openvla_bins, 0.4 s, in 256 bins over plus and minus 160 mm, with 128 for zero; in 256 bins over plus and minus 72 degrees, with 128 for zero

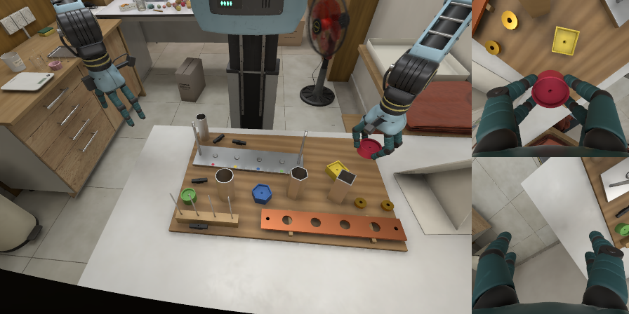R -326 -137 678, 4 64 76, 78 46 -43, 112, tips 19 -66 131, 19 66 131, -19 66 131, -19 -66 131. L 374 -29 658, 4 65 76, -59 -60 54, 36, tips 19 26 131, 19 -26 131, -19 -26 131, -19 27 131. Base. Camera 608, -4 -65 -76

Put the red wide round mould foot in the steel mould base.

128 128 128 128 128 128 255 128 128 128 128 128 128 128 128 128 128 128 128 101 94 83 128 129 129 49 128 128 128 128 128 128 128 128 128 128 128 128 128 128 128
